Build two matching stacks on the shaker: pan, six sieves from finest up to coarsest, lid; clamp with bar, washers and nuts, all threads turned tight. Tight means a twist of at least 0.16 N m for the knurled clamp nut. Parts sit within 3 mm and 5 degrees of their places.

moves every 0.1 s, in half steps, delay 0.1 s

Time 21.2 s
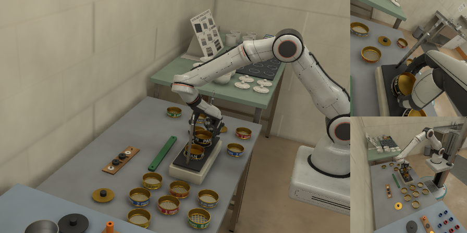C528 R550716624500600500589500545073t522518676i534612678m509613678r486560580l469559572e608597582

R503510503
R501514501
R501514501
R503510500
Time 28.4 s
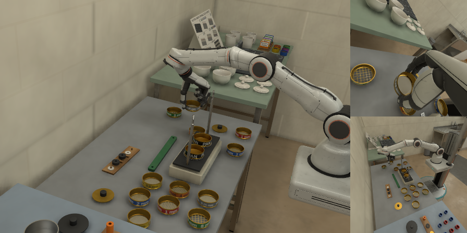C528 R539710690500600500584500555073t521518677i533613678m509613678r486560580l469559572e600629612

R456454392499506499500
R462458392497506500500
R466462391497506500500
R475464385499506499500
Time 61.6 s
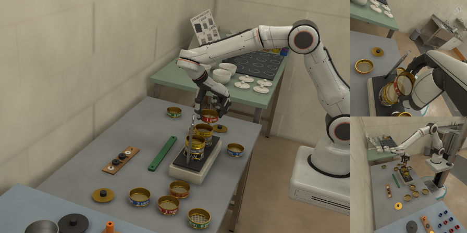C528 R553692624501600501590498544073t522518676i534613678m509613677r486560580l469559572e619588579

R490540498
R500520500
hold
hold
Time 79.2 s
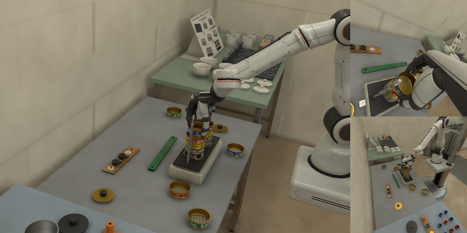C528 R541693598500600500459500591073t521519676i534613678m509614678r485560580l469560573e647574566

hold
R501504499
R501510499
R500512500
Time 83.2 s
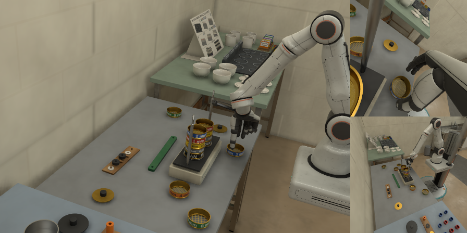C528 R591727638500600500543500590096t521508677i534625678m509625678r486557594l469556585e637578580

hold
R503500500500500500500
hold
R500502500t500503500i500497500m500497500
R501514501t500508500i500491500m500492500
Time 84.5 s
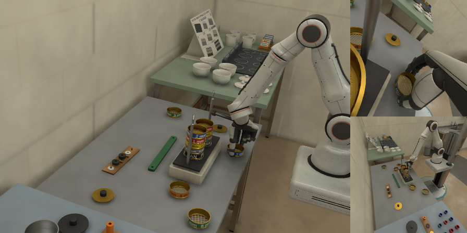C528 R591737638500600500544500590075t521518677i534614678m509614678r486557591l470556582e628583584

Rt501512499r500500496l500501497
Rt500513499i499493500m500493499r500501496l500501497
Rt500514499i499492500r500501496l500501497
R500494500t500515499m500493499r500501496l500501497
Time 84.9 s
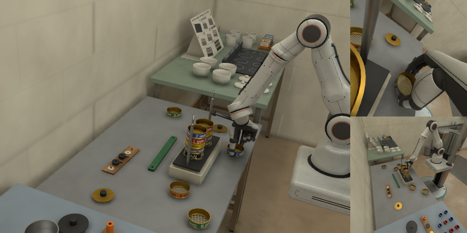C528 R591737638500600500544500590074t521518677i534613678m509613678r486558586l470557578e628583585

R501470499500502500500t501517498i499491499l500501497
R500438497500506500500t501518498m500492498r500501497l500501497
R494406491500516500500
R486388486500522500500t501518498i499490499m500491498r500502498
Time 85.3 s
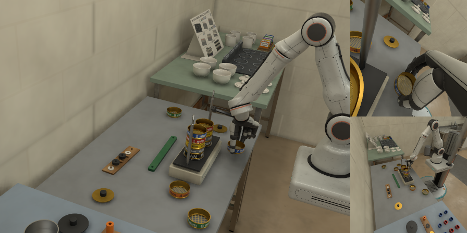C528 R591731638500600500546500589073t521518677i534613678m509613678r486558583l469559574e633580582

R475380480500526500500
R464380477499532499500r499502498l500500499
R451386475499534499500
R440392475497534500500
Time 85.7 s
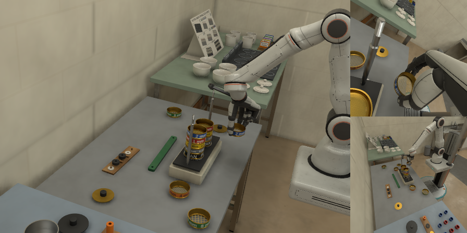C528 R586706634500600501562499578073t521518677i534612678m509613678r486560581l469559573e643575575

R424406473497534500500
R408420474499532499500
R396452476499530499500
R396488479499526501500
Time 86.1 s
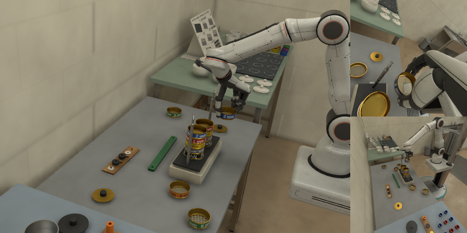C528 R568683627500600501582499558073t521518677i534612678m509613678r485561580l468559573e631580576

R417522486499520501500
R441544493499516501500
R470548498
R490538498500504503500
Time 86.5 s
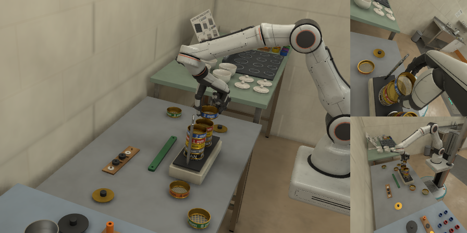C528 R552688625501600500589499546073t521518677i534612678m509613678r485561580l468559572e618588579

R500520500
hold
hold
hold
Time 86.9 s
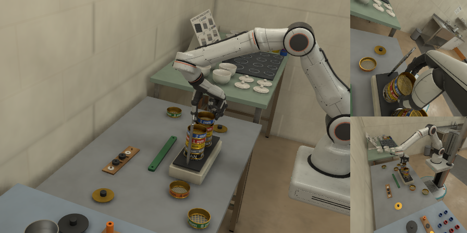C528 R551693624501600500590499544073t521518677i534612678m509613678r485561580l468559572e616590580

R501506501499500501500
R501512501
R503512500
R501508499
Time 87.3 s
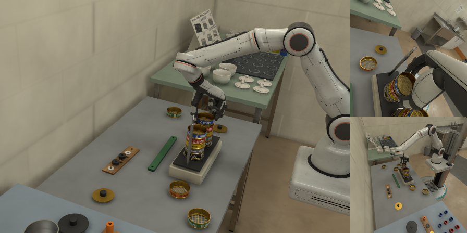C528 R551695625500600500590500544073t521518677i534612678m509613678r485561580l468559573e615590580

hold
hold
hold
Rt501514499i499493499m500494499
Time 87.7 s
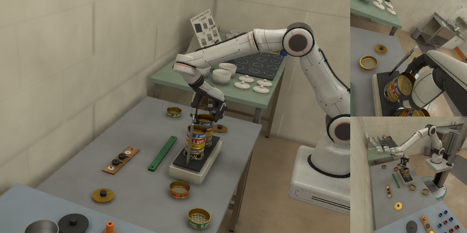C528 R551696624500600500590500544073t521518677i534612678m509613678r485561580l468559573e615591580

R503496500t500505500i500498500m500498500
Rt500499500i500501500m500501500
R503494500t500499500i500501500m500501500
R501490501t500498500i500502500m500502500
R501482501t500498500i500502500m500502500
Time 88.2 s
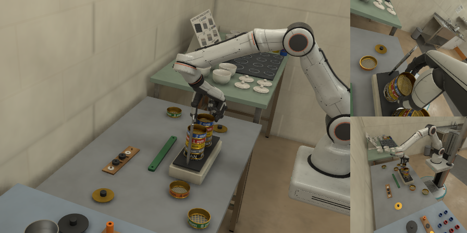C528 R551695624500600500590500544077t521516677i534614678m509615678r485561580l468559573e615590580

R500462497t500495500i500506500m500506500r500499502l500499502
R497440489500502500500t500491500i500510500m500510500r500498506l500500504
R488424462500504500500t500493500i499509500r500498505l501499505
R477424430500508500500r500498509l502497508
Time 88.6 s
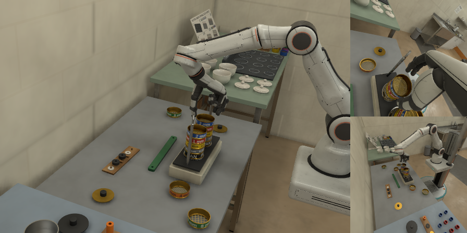C528 R549683621500600500590501543094t521508677i534624678m509624678r486559585l468558576e618588578

R468440403501510499500
R464464388501510499500r500499507l500500504
R462492381499512499500r500500503l500500503
R465514383497512500500r500500502
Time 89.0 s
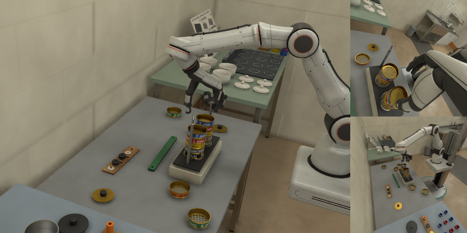C528 R542674601500600501593500537096t521507677i533625678m509625678r486557592l469556582e615589573

R468540389499512501500r500500501
R469556393499512501500
R472574399497514500500
R475584413497514500500
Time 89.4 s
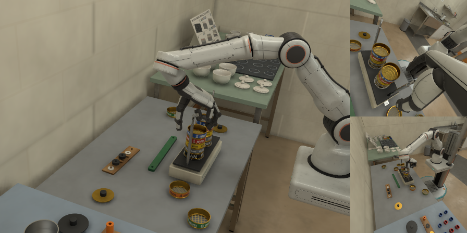C528 R535684577500600501596499528097t521507677i533625678m509625678r486557594l469556584e607596565

R477598425497512503500
R478602435497510503500
R484606446497510503500
R487604457497508503500
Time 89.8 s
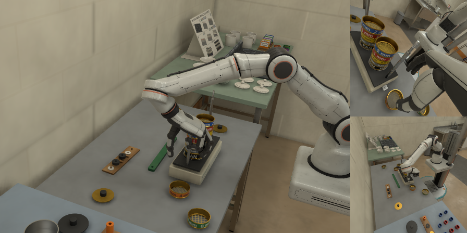C528 R529708560501600501598499518097t521507677i533625678m509625678r486557594l469556584e595611558

R489594472
R493578482497502503500
R496560490
R500542497
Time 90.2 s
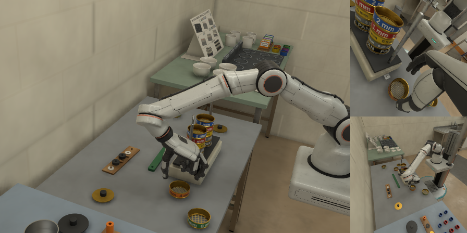C528 R527724555501600501599499516097t521507677i533625678m509625678r486557594l469556584e590619556

R501522501
R501506501
hold
hold
R504514501t501502500i500498500m500497500
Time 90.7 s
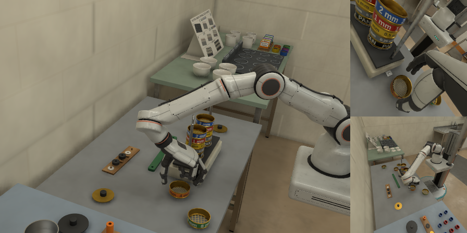C528 R527728555500600500599500516097t521507677i533625678m509625678r486557594l469556584e589622556

R507530502t501508500i500492500m500492500
R506538503t500511500i500489500m500488500
R504532501t500511500i500489500m500488500
R503522500t500509500i500495500m500495500
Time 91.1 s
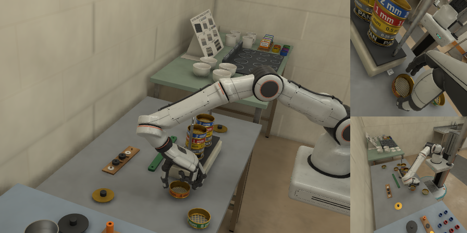C528 R527735555500600500599500516079t521515677i533616678m509616678r486557594l469556584e587625556

R503512500t500498500i500495500m500500499
Rt500504499i500498499m500497499r500500499l501500499
Rt500511499i500495499m500493499r500500496l501501496
R501498501t501519498i499494499m500491499
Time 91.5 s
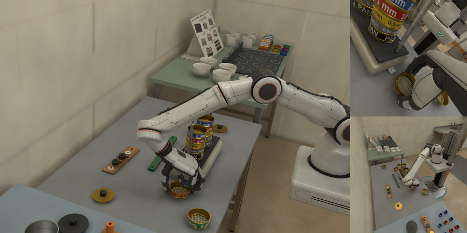C528 R528738555500600500599500516076t521516677i534612678m509614677r486557593l469556584e587626556

Rt501517499i499493500r500500496l501501496
Rt501519498i499491499m500490498r500500496l501501497
Rr500501496l501501497
R501494501r500501496l500501497
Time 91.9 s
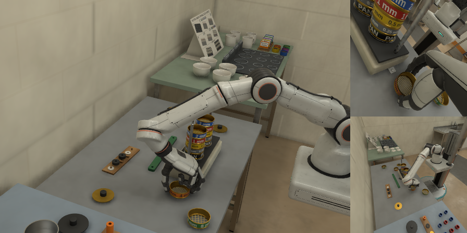C528 R528738555500600500599500516073t522518676i533612678m509613678r486557588l470557579e587626556

R504470501r500501496l500501497
R510440504500498500500
R525412512500494500500r500501496l500501497
R542398520500490500500
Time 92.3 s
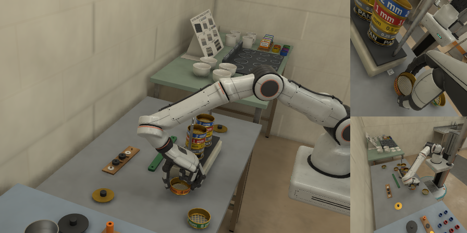C528 R528732555500600500599500516073t522518676i534612678m509612678r486558584l470558575e589622556

R556394529500488500500
R565400535501488499500r499502498l500500499
R569406542501486496500
R567406549501484496500
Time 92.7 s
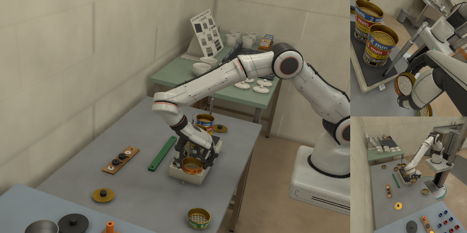C528 R539710561498600499597502525073t522518676i534612678m509612678r486559581l469559573e602601558

R563410556501486496500
R558412566501486496500
R550418577501486496500
R540422587503488497500
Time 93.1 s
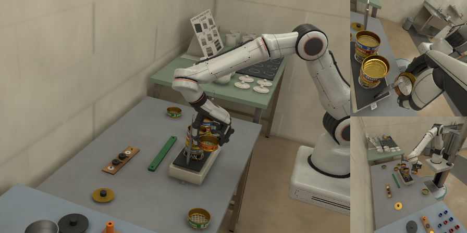C528 R553688575499600499593502537073t522518676i534612678m509612678r485560580l469559573e623584564

R524432597503490497500
R508444606503492497500
R491464614
R481482616503498497500
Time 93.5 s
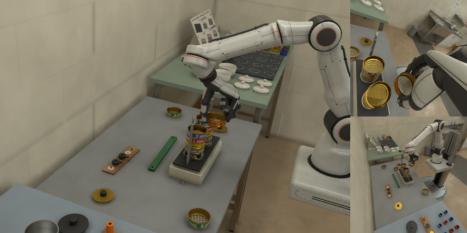C528 R557676594499600499590501544073t522518676i534612678m509612678r485560580l469559573e629580568

R477506611
R479526601
R485544576
R491554551
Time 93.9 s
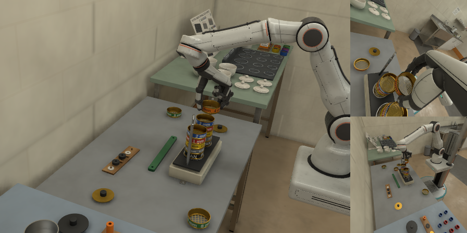C528 R552676617501600499590500545073t522518676i534612678m509612678r485560580l469559573e622585576

R495548524
R500536508
R501520501
hold
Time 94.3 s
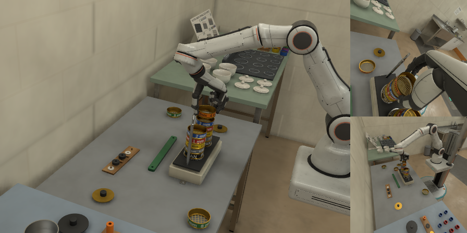C528 R551686624501600500590499545073t522518676i534612678m509612678r485560580l469559573e618589579

hold
hold
R503504500
R503510500
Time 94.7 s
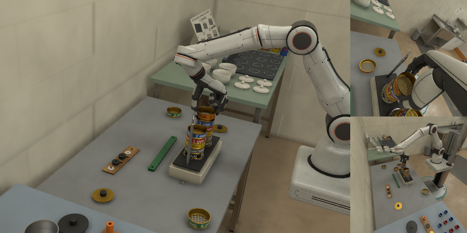C528 R551688624500600500589500545073t522518676i534612678m509612678r485560580l469559573e617589579

R503510500
R501508501
hold
hold
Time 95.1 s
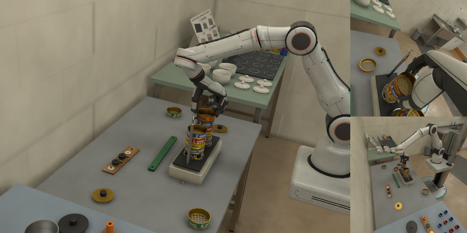C528 R551690624500600500589500545073t522518676i534612678m509612678r485560580l469559573e617589579

hold
Rt500509500i500496500m500495500
R501496499t501500500i500499500m500499500
Rt500499500i500501500m500501500
R503494500t500499500i500502500m500502500
